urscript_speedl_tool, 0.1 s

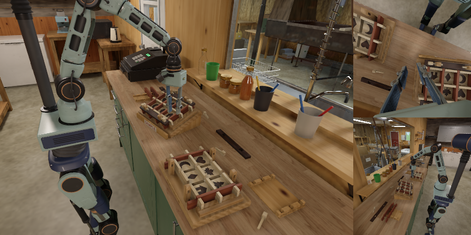R -4 461 908, 2 100 -1, -88 2 48, 32. Base. Camera 650, 1 49 87, 100 -2 0

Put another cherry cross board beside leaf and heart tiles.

speedl(in_tool([-0.194, 0.186, -0.001, -0.01, -0.02, -0.47]), a=5)
rq_move(195)
set_base([0.000, 0.000, 0.00])
